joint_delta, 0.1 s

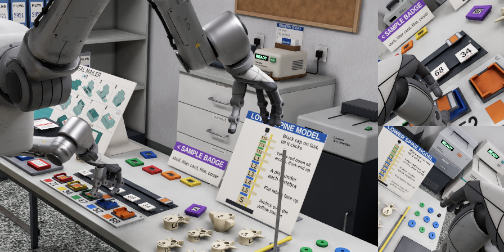R joints 4 139 -22 138 71 -19 68, 487 -427 400, 0 0 -100, 100 0 0, 104, tips 9 -10 133, 25 112 135, 7 113 135, -11 113 131. L joints 19 33 -64 124 -2 -92 76, 457 108 38, -6 0 -100, -100 -5 6, 14, tips 16 -30 123, 18 -71 124, 7 -49 68, -11 -47 60. Torso joints 812. Base. Camera -470 -1332 782, 62 73 -29, 77 -64 5

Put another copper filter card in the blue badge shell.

L497496496487490503505486t501491497i501509496m500501501r500501501 B500500500
